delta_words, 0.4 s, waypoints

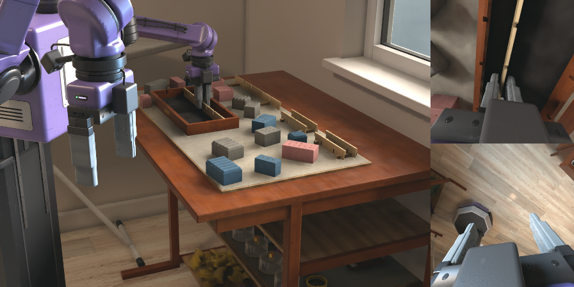R -153 360 829, 0 100 0, -38 0 -93, 94. L -44 643 1929, 0 100 0, -92 0 -39, 16. Base. Camera 679, 0 37 93, 100 1 0

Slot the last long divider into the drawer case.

R right 0 L right 1 up 18 away 2 B500500500
